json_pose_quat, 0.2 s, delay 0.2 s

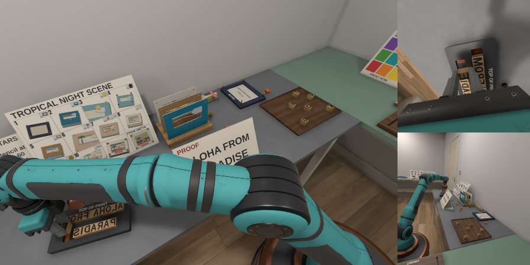R 652 674 60, -16 4 -99, 92 -35 -17, 24. Base. Camera 253 432 632, 57 -37 -73, -59 -80 -6
{"arm": {"position": [0.652, 0.674, 0.060], "rotation": [0.064, -0.819, -0.568, 0.056], "gripper": 0.024}, "base": [0.000, 0.000, 0.000]}

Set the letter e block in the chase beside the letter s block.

{"arm": {"position": [0.642, 0.683, 0.047], "rotation": [0.071, -0.822, -0.563, 0.051], "gripper": 0.000}}
